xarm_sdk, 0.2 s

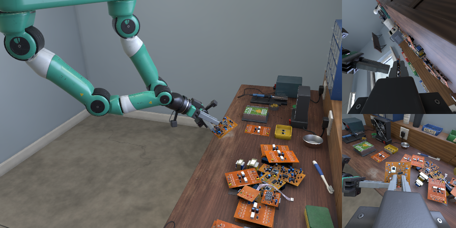R 365 324 159, 45 70 -56, 85 -53 2, 12. L 337 345 102, 86 -51 2, 30 48 -82, 7. Base. Camera 1029 -512 700, -67 61 -43, 69 72 -5
right.set_servo_cartesian([364.7, 323.7, 158.5, 177.9, -55.8, 59.9])
right.set_gripper_position(128)
left.set_servo_cartesian([336.7, 345.3, 101.8, -88.8, 34.5, -120.0])
left.set_gripper_position(75)
base.move(0.0, 0.0, 0.0)

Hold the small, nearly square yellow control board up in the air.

right.set_servo_cartesian([358.9, 326.6, 155.9, 178.2, -54.6, 60.7])
left.set_servo_cartesian([336.8, 345.2, 102.4, -88.7, 34.7, -120.2])
left.set_gripper_position(0)
base.move(0.0, 0.2, 0.0)
